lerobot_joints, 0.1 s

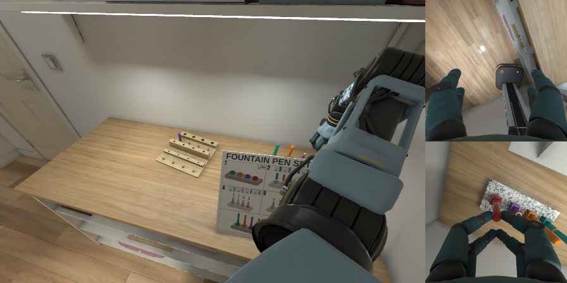R joints -3 119 -77 66 -11 54 48, 134 -745 145, -1 1 -100, 57 82 0, 9, tips 18 -12 131, 19 14 131, -19 6 130, -19 -6 130. L joints 116 42 -101 86 -71 98 -47, 509 213 341, 0 0 -100, 0 -100 0, 112, tips 19 66 131, 19 -66 131, -19 -66 131, -19 66 131. Torso joints 726. Base. Head -46 41. Camera 111 -62 634, 52 -54 -66, -72 -70 0
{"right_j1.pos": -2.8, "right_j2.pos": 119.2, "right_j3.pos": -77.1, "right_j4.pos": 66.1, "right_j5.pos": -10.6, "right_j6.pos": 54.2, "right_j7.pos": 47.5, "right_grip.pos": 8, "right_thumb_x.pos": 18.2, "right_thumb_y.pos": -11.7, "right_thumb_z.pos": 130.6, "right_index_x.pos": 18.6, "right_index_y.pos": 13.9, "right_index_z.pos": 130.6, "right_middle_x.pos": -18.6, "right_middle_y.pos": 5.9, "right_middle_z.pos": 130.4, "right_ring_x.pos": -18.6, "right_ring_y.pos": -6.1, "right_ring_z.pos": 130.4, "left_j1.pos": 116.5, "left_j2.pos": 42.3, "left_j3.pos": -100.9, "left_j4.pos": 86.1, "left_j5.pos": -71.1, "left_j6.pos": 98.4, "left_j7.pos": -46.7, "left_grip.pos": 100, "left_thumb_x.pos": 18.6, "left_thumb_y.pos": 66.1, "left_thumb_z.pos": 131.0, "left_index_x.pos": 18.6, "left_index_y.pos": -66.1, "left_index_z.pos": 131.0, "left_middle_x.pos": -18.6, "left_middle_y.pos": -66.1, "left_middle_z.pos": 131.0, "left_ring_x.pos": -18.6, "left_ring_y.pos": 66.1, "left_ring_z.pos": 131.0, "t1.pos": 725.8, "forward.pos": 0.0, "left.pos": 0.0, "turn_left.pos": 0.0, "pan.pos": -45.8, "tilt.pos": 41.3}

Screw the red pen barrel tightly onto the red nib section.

{"right_j1.pos": -9.3, "right_j2.pos": 118.9, "right_j3.pos": -78.0, "right_j4.pos": 64.3, "right_j5.pos": -1.1, "right_j6.pos": 54.2, "right_j7.pos": 77.3, "right_grip.pos": 0, "right_thumb_x.pos": 18.3, "right_thumb_y.pos": -6.9, "right_thumb_z.pos": 128.9, "right_index_x.pos": 18.6, "right_index_y.pos": 5.9, "right_index_z.pos": 128.1, "right_middle_x.pos": -18.6, "right_middle_y.pos": -1.9, "right_middle_z.pos": 127.1, "right_ring_x.pos": -18.6, "right_ring_y.pos": 1.7, "right_ring_z.pos": 127.1, "left_j1.pos": 116.4, "left_j2.pos": 42.3, "left_j3.pos": -100.9, "left_j4.pos": 86.0, "left_j5.pos": -71.1, "left_j6.pos": 98.5, "left_j7.pos": -46.7, "left_grip.pos": 100, "left_thumb_x.pos": 18.6, "left_thumb_y.pos": 66.1, "left_thumb_z.pos": 131.0, "left_index_x.pos": 18.6, "left_index_y.pos": -66.1, "left_index_z.pos": 131.0, "left_middle_x.pos": -18.6, "left_middle_y.pos": -66.1, "left_middle_z.pos": 131.0, "left_ring_x.pos": -18.6, "left_ring_y.pos": 66.1, "left_ring_z.pos": 131.0, "t1.pos": 725.8, "forward.pos": 0.0, "left.pos": 0.0, "turn_left.pos": 0.0, "pan.pos": -45.7, "tilt.pos": 41.3}
